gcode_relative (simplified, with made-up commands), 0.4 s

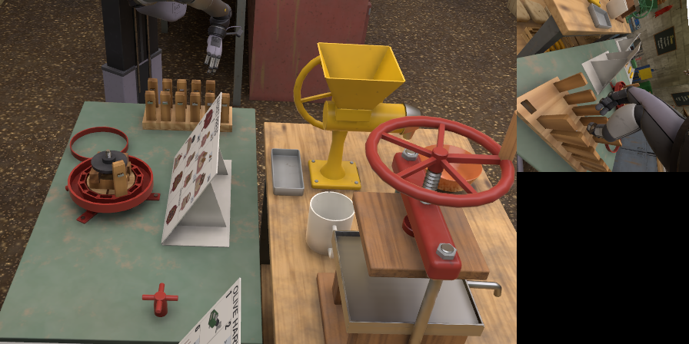R 333 -115 200, -22 -14 -97, 52 -86 1, 24, tips 13 21 104, 20 57 105, 6 58 105, -8 34 55. Base. Camera 1346 -1772 1225, -35 72 -60, 88 47 6

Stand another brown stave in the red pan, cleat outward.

G91 G1 X0.6 Y1.8 Z-17.8 A0.0 B0.0 C0.0 S23.5
